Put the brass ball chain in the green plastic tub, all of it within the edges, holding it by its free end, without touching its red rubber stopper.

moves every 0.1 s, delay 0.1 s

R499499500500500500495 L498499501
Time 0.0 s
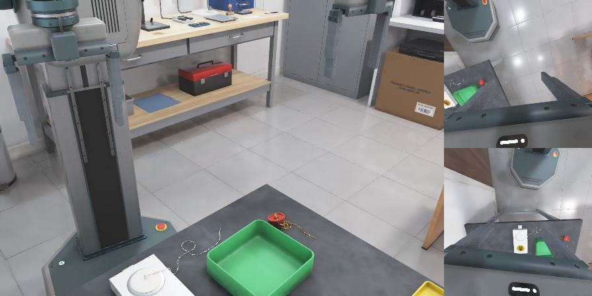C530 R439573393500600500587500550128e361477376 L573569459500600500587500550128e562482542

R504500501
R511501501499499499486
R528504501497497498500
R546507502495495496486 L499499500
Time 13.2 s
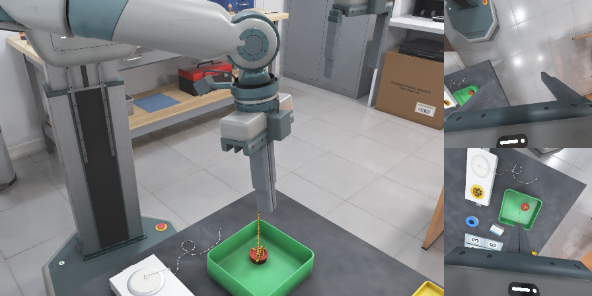C530 R518601373513599492560499580000e425516388 L573569459500600500587500550128e562482542

R496560483
R495557483500500501500
R496545487500500501500
R496531492
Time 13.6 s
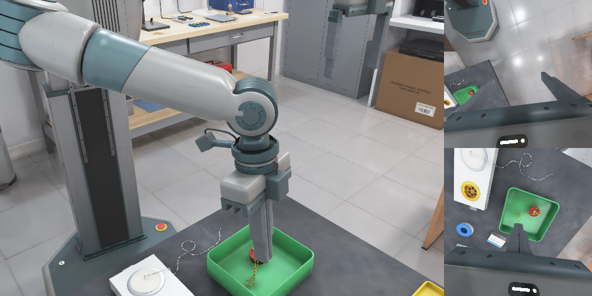C530 R517622367510599493560499580000e429530392 L573569459500600500587500550128e562482542

R498515497
R498506499
R498500500
hold
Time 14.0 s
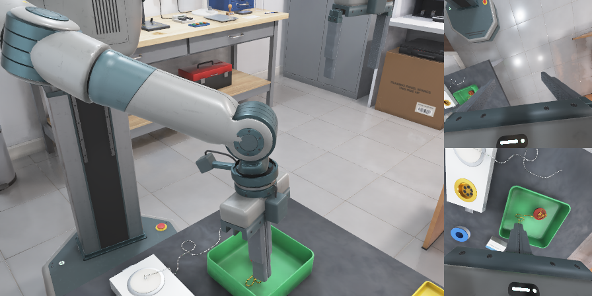C530 R517628365510599493560500580000e431537394 L573569459500600500587500550128e562482542

hold
R498506500
R498512501
R498515501
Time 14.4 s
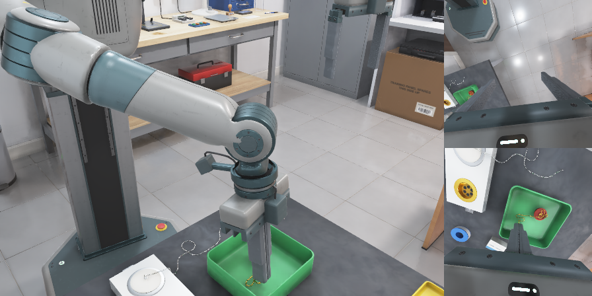C530 R516629365510599493560500580000e431537394 L573569459500600500587500550128e562482542

R498511501500500500514
hold
hold
hold
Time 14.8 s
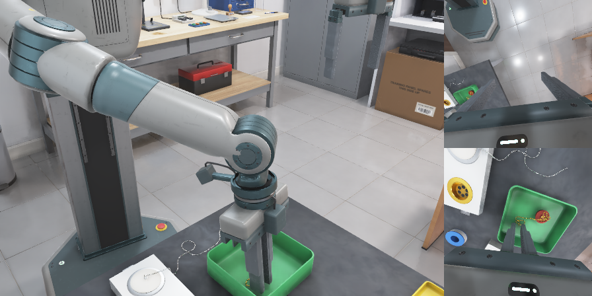C530 R516633365510599493560500580014e432540396 L573569459500600500587500550128e562482542

R499497501
R499490501
R498480501
R498463501
R497448501500500500531
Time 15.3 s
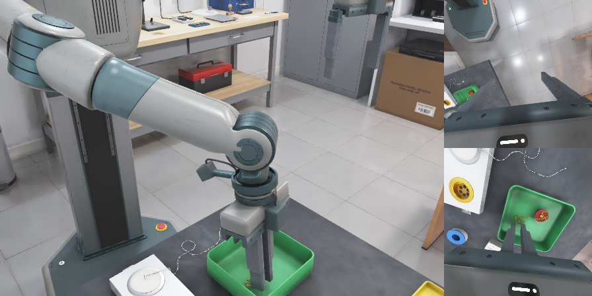C530 R517631365510599493560500580014e432539395 L573569459500600500587500550128e562482542

R497439501
R498439501501500500540
R498449501501500500535
R498461501
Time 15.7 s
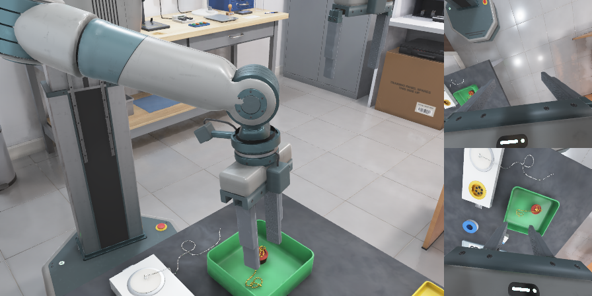C530 R516612365510599493560500580059e428526391 L573569459500600500587500550128e562482542

R498477501
hold
hold
hold
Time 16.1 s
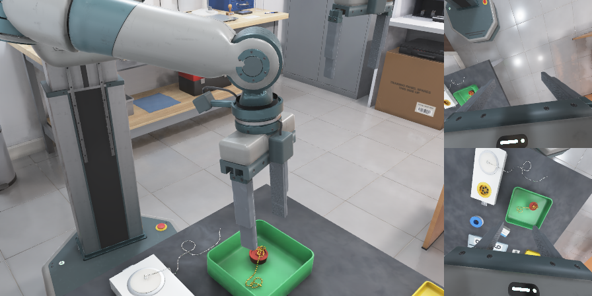C530 R516602365510599493560499580080e427520390 L573569459500600500587500550128e562482542

hold
hold
hold
hold
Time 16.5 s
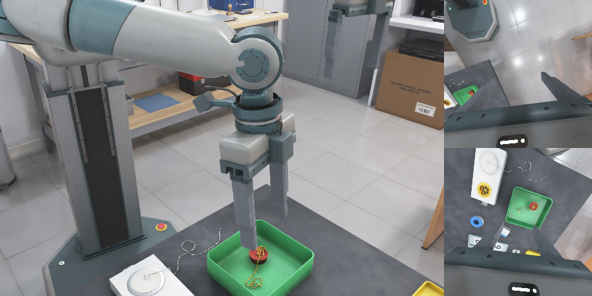C530 R516602365510599494560499580080e427520390 L573569459500600500587500550128e562482542

hold
hold
hold
